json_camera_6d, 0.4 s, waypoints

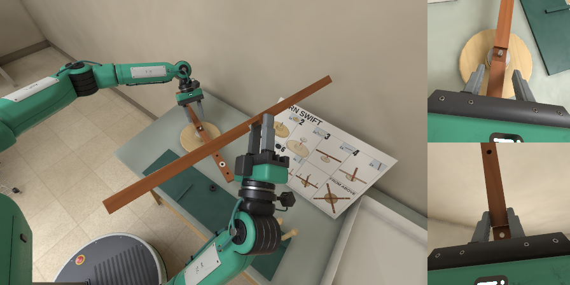R 100 -39 406, 13 -96 26, -39 19 90, 30. L -80 -113 895, 26 91 32, -89 36 -28, 50. Base. Camera 779, 4 -58 -82
{"right": {"position": [0.100, -0.039, 0.406], "rotation": [0.910, 0.222, 0.351, -0.394, 0.194, 0.898], "gripper": 0.030}, "left": {"position": [-0.080, -0.113, 0.895], "rotation": [0.371, 0.215, -0.904, -0.891, 0.356, -0.281], "gripper": 0.050}, "base": [0.000, 0.000, 0.000]}

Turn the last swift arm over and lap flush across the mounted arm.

{"right": {"position": [0.100, -0.039, 0.405], "rotation": [0.909, 0.223, 0.352, -0.395, 0.193, 0.898], "gripper": 0.000}, "left": {"position": [-0.072, -0.150, 0.825], "rotation": [0.469, 0.103, -0.877, -0.827, 0.399, -0.395], "gripper": 0.050}, "base": [0.000, 0.000, 0.000]}
